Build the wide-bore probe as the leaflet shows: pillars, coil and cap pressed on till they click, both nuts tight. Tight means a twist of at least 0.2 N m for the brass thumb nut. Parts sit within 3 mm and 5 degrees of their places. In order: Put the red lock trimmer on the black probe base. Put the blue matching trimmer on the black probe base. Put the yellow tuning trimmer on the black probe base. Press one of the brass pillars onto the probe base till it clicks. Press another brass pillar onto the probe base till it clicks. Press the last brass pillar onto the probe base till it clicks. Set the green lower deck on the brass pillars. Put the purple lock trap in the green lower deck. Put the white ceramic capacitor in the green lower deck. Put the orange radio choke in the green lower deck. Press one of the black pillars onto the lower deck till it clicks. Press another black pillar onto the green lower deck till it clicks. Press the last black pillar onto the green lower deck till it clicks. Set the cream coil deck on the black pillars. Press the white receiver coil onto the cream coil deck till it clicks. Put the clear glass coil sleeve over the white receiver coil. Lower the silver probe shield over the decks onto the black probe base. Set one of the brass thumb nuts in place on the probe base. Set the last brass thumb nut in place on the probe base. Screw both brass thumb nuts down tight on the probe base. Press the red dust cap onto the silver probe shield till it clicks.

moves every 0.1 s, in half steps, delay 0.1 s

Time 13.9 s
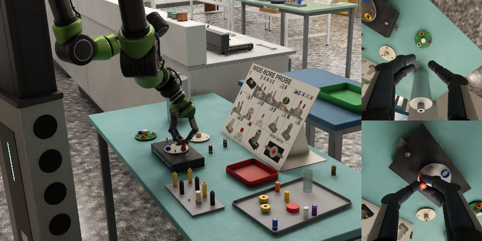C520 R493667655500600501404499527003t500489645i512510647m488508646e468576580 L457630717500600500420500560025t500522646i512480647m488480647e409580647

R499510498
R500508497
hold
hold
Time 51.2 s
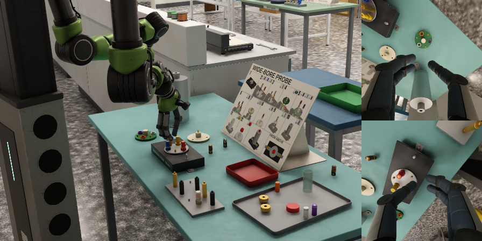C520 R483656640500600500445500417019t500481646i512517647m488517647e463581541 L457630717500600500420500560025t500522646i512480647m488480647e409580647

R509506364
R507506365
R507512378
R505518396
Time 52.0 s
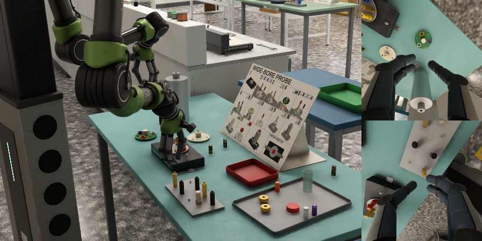C520 R486661603500600501445500417019t500481646i512517647m488517647e453573511 L457630716500600500420500560025t500522646i512480647m488480647e409580647

hold
R499500498
R499500498
hold
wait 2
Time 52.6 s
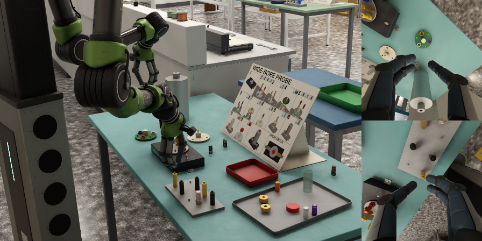C520 R486662602500600500445500417019t500481646i512517647m488517647e453573511 L457630717500600500420500560025t500522646i512480647m488480647e409580647

hold
R498518501
R497534502
R498544501
R497540500
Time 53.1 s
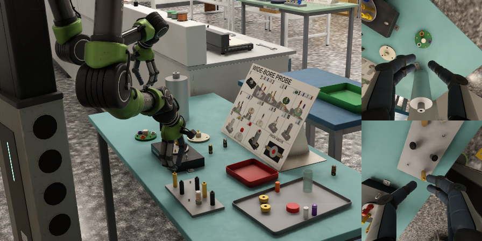C520 R486666603500600500445500417019t500481646i512517647m488517647e453574512 L457630717500600500420500560025t500522646i512480647m488480647e409580647

R499532498
R497524500500500500500
R499518498
R499514498t500505500i500495500m500495500
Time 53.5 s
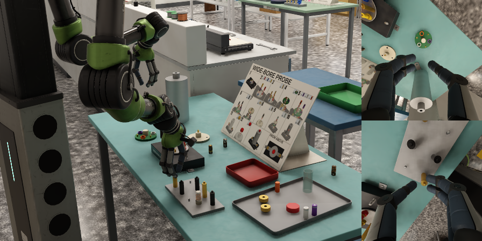C520 R486671603500600500445500417019t500481646i512517647m488517647e454575514 L457630717500600500420500560025t500522646i512480647m488480647e409580647

R499508498i500494500
R499506498t500506500i500494500m500494500
R499502498t500506500i500494500m500494500
Rt500506500i500494500m500494500
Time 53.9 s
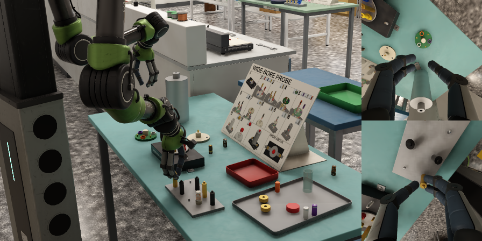C520 R486673602500600500445500417008t500487646i512512647m488512647e454575515 L457630717500600500420500560025t500522646i512480647m488480647e409580647

Rt500501500i500494500m500494500
Rt500504498i500496498m500497498
Rt500508496i500494497m500494497
Rt500513494i500493496m500493496
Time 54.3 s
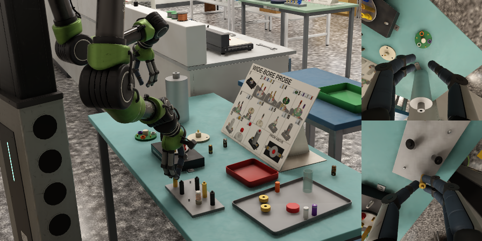C520 R486673602500600500445500417004t500488646i512509647m488510647e454575515 L457630717500600500420500560025t500522646i512480647m488480647e409580647

R500492500
R500478500i500492496m500491496
R498460501
R499444506
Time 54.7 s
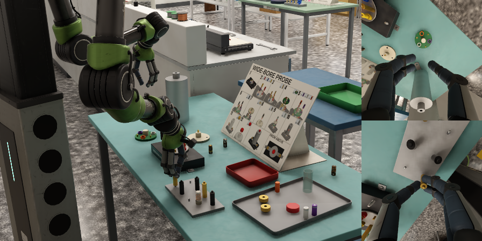C520 R486671603500600500445500417002t500490645i512508646m488510647e454575515 L457630717500600500420500560025t500522646i512480647m488480647e409580647

R499434516
R503434530500498500500
R505440546
R508448564
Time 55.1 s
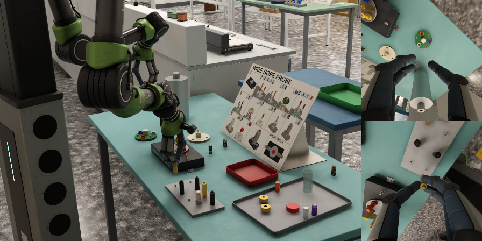C520 R486661606500600500445500416001t500491645i512508646m488510647e454574513 L457630717500600500420500560025t500522646i512480647m488480647e409580647

R511456582499496498500
R513466598
R515476611500496500500
R515486621500496500500
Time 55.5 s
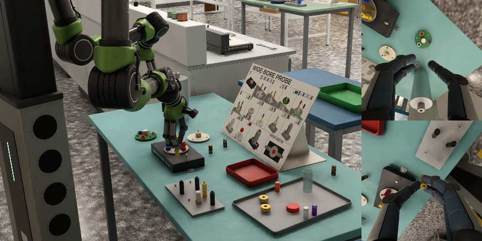C520 R488654620500600500446500416001t500491645i512508646m488510647e458578522 L457630717500600500420500560025t500522646i512480647m488480647e409580647

R517492627500496500500
R518496631500496500500
R519500633500496500500
R516504630
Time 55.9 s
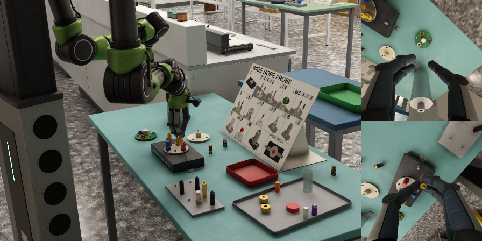C520 R491653642500600499448499414001t500491645i512508646m488510647e463581541 L457630717500600500420500560025t500522646i512480647m488480647e409580647

R514514614
R512524590502498499500
R508532561
R505534534
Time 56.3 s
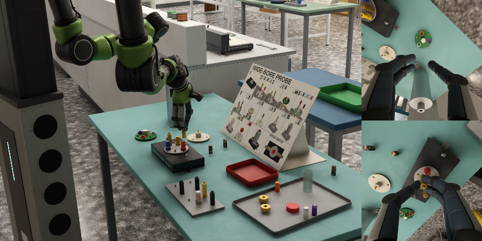C520 R494656661500600499450499414001t500491645i512508646m488510647e467581562 L457630717500600500420500560025t500522646i512480647m488480647e409580647

R502528513
hold
R500504500501498502500
hold
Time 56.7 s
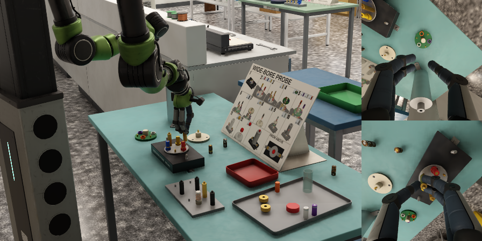C520 R494660664501600499450500413001t500491645i512508646m488510647e468579568 L457630717500600500420500560025t500522646i512480647m488480647e409580647

hold
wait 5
R499500496
R498504494
R498508494
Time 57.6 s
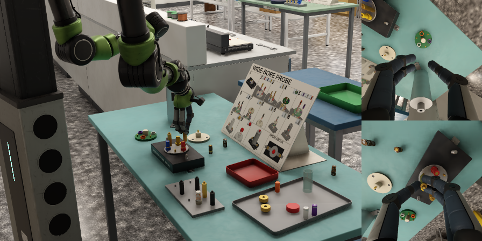C520 R494661664500600499451499413001t500491645i512508646m488510647e468579568 L457630717500600500420500560025t500522646i512480647m488480647e409580647

R498510494
R498512497
R499512498
R499514498
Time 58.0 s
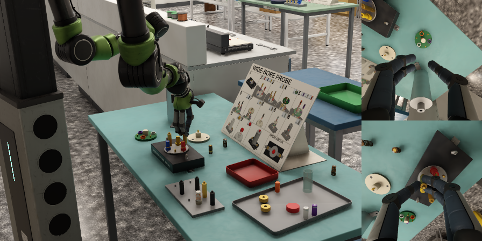C520 R494662664500600499451499413001t500491645i512508646m488510647e468579568 L457630717500600500420500560025t500522646i512480647m488480647e409580647

R500514497
R500512497
R500510497
R499506498
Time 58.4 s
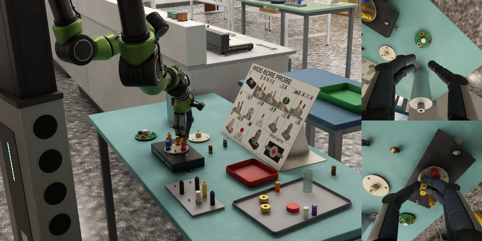C520 R494665664500600499451499413001t500491645i512508646m488510647e469579569 L457630717500600500420500560025t500522646i512480647m488480647e409580647

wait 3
Rm500492497
R499500496t500505497i500496498m500496498
R499498496t500497500i500503500m500502500
Rt500492500i500508500m500507500
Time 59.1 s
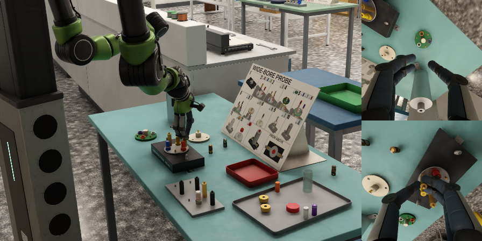C520 R494665664500600500451500413002t500490645i512508646m488510646e469579569 L457630717500600500420500560025t500522646i512480647m488480647e409580647

Rt500492501i500509500m500508500
R499496498t500493501i500509501m500508501
R499486498t500497501i500504501m500504501
R498474497m500501500
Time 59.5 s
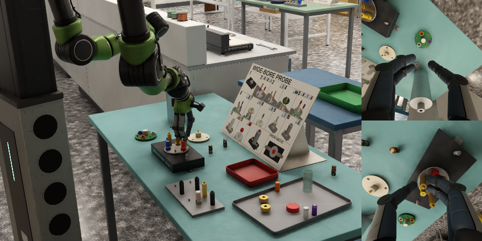C520 R494665664500600499451499413018t500482645i512517646m488518647e469579569 L457630717500600500420500560025t500522646i512480647m488480647e409580647

R500458493502504499500
R501450484502506499500
R506456461500514500500
R510468436500524500500
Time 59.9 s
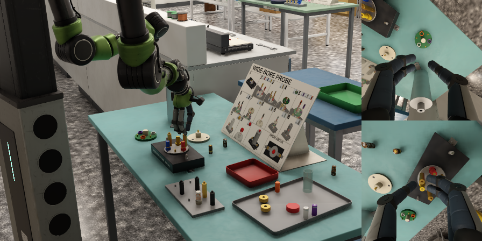C520 R494658662500600500449500414019t500481646i512518647m488518646e468580566 L457630717500600500420500560025t500522646i512480647m488480647e409580647

R514484408500534500500
R517492393500540500500
R518498387500544500500
R518500387499546498500
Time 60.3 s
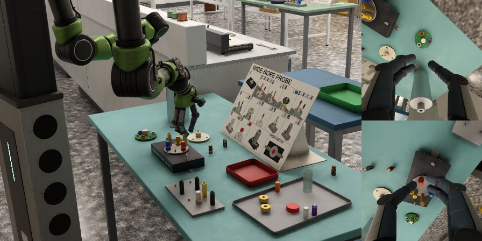C520 R497656647500600500433500426019t500481646i512518647m488518646e466581554 L457630717500600500420500560025t500522646i512480647m488480647e409580647

R517502393499546498500
R517502395499546498500
R517502398500548500500
R517502398500548500500
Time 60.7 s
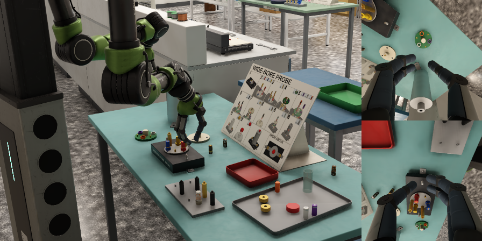C520 R500656629500600500415500447019t500481646i512518647m488518646e462581540 L457630717500600500420500560025t500522646i512480647m488480647e409580647

R515502399499546498500
R517502398499546498500
R515502396499546498500
R516502394500546500500
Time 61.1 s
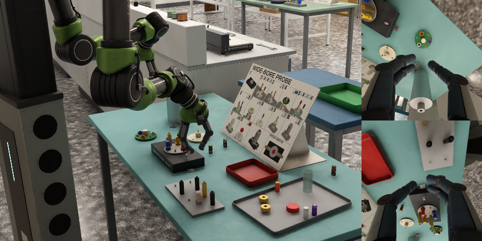C520 R503656612500600501404500472019t500481646i512518647m488518646e458580530 L457630717500600500420500560025t500522646i512480647m488480647e409580647

R517502388500546500500
R517506385498546501500
R516512391499542498500
R513520403499536498500
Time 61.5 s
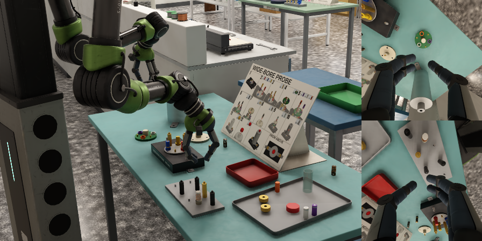C520 R506657593499600501400499499019t500481646i512518647m488518646e450577521 L457630717500600500420500560025t500522646i512480647m488480647e409580647

R509526431499526498500
R506528461
R502520486
R501510494499502498500
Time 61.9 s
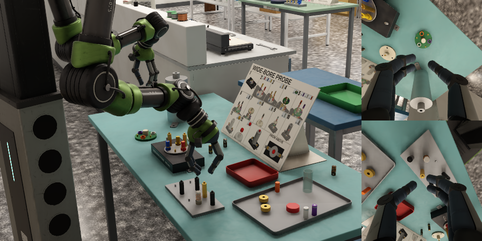C520 R508661583500600501401500513019t500481646i512518647m488518646e444575519 L457630717500600500420500560025t500522646i512480647m488480647e409580647

hold
hold
hold
hold
hold
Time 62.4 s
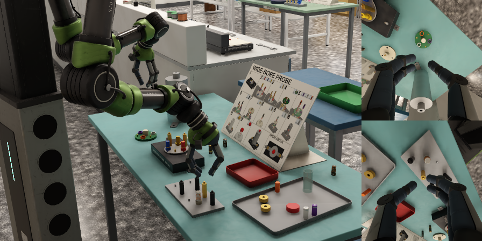C520 R508662582501600500401501514019t500481646i512518647m488518646e444575519 L457630717500600500420500560025t500522646i512480647m488480647e409580647

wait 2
R500518503
R501536504500500503500
R500544503
R500540500
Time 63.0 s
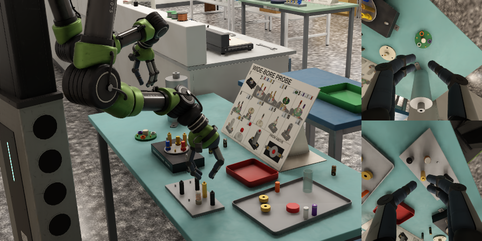C520 R509666583500600500401500514019t500481646i512518647m488518646e445576520 L457630717500600500420500560025t500522646i512480647m488480647e409580647

R499532498
R499524498
R499518498
R499512498t500505499i500495499m500496500
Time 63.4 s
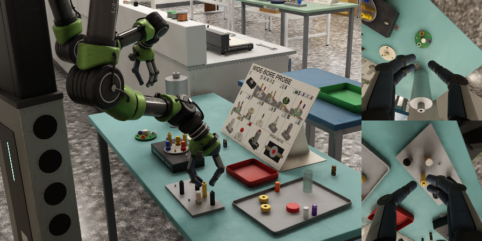C520 R509671583499600500401499514019t500481646i512518647m488518646e446577523 L457630717500600500420500560025t500522646i512480647m488480647e409580647

R500508500t500506499i500494499m500495500
R500504500t500506500i500494500
Rt500504500i500495500m500495500
Rt500504500i500495500m500495500
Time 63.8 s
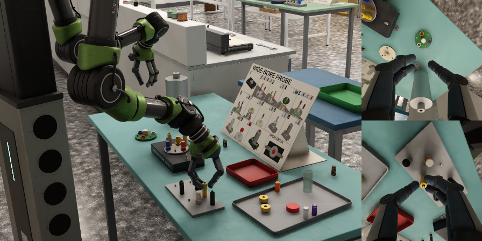C520 R509673583499600500401499514009t500487645i512513647m488513646e447577524 L457630717500600500420500560025t500522646i512480647m488480647e409580647

Rt500505500i500495500m500495500
Rt500501500i500499500m500499500
Rt500504498i500497498m500497498
Rt500508496i500494497m500494497
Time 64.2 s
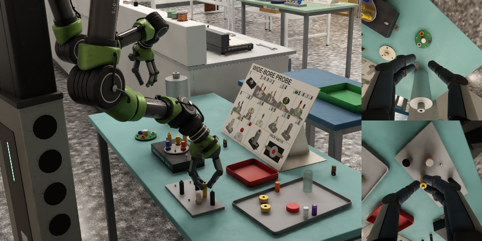C520 R509673583499600500401499514005t500488646i512510647m488511647e447577524 L457630717500600500420500560025t500522646i512480647m488480647e409580647

R499494498t500511495i500492496m500492496
R499480498t500509496
R497464502t500509496i500492497m500491497
R496450508m500492497
